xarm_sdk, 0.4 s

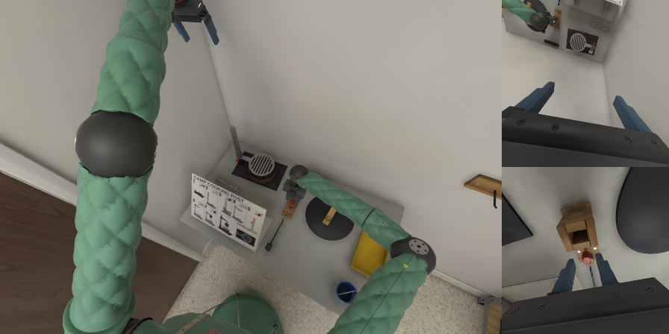R 749 -157 86, -24 7 -97, -26 -97 0, 38. L 950 211 812, 15 -12 -98, 19 98 -9, 110. Base. Camera 293 -180 1222, 46 22 -86, 25 -96 -11
right.set_servo_cartesian([749.0, -157.1, 86.2, -179.7, 14.5, -14.7])
right.set_gripper_position(294)
left.set_servo_cartesian([949.8, 210.9, 812.3, -174.7, 9.5, 169.9])
left.set_gripper_position(850)
base.move(0.0, 0.0, 0.0)

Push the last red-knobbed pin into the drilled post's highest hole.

right.set_servo_cartesian([743.5, -155.2, 63.8, -179.7, 14.4, -14.7])
left.set_servo_cartesian([950.0, 210.9, 812.2, -174.7, 9.5, 169.9])
